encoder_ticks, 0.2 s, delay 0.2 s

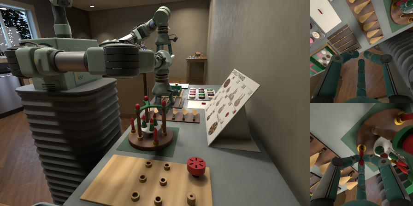R joints 90 7 -95 93 -123 102 33, 466 40 105, 1 -1 -100, -94 -34 0, 8, tips 0 -12 146, 10 6 146, -10 6 146. L joints 126 55 -102 109 -108 123 -80, 423 297 322, 0 0 -100, -1 -100 0, 14, tips 0 15 147, 13 -8 147, -13 -8 147. Torso joints 386. Base. Camera 614 -660 401, -24 91 -33, 97 24 -4
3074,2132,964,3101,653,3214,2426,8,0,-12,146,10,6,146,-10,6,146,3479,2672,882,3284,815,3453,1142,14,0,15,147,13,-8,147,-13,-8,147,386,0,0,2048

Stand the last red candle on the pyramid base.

3067,2139,969,3099,659,3208,2420,0,0,2,138,-7,-4,134,7,-4,134,3479,2672,882,3284,815,3453,1142,14,0,15,147,13,-8,146,-13,-8,146,386,0,0,2048
